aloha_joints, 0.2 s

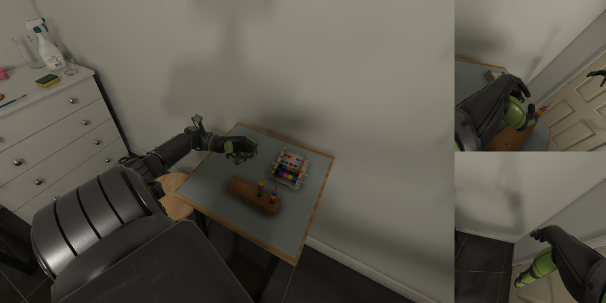R joints 92 60 -58 114 -105 97 -132, 465 -265 395, 0 0 -100, 100 0 0, 96, tips 15 -12 123, 21 106 124, 4 106 125, -13 107 122, -28 104 102. L joints 7 47 0 57 139 -85 -22, 413 376 127, -13 -99 -10, -99 14 -8, 7, tips 18 -31 106, 18 -63 108, 7 -44 74, -10 -40 66, -21 -39 60. Torso joints 445. Base. Head 51 46. Camera 73 64 636, 43 55 -72, 78 -62 0
[0.128, 0.827, 0.003, 0.991, 2.419, -1.482, -0.391, 0.08, 0.018, -0.031, 0.106, 0.018, -0.063, 0.108, 0.007, -0.044, 0.074, -0.010, -0.040, 0.066, -0.021, -0.039, 0.060, 1.605, 1.050, -1.013, 1.994, -1.831, 1.698, -2.297, 1.00, 0.015, -0.012, 0.123, 0.021, 0.106, 0.124, 0.004, 0.106, 0.125, -0.013, 0.107, 0.122, -0.028, 0.104, 0.102, 0.445, 0.000, 0.000, 0.000, 0.897, 0.797]

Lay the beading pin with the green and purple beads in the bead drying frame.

[0.108, 0.817, -0.024, 1.023, 2.474, -1.463, -0.376, 0.08, 0.018, -0.031, 0.106, 0.018, -0.063, 0.108, 0.007, -0.044, 0.075, -0.010, -0.040, 0.066, -0.021, -0.039, 0.060, 1.607, 1.049, -1.012, 1.992, -1.830, 1.700, -2.298, 1.00, 0.015, -0.012, 0.123, 0.021, 0.106, 0.124, 0.004, 0.106, 0.125, -0.013, 0.107, 0.122, -0.028, 0.104, 0.102, 0.444, 0.000, 0.000, 0.000, 0.896, 0.797]
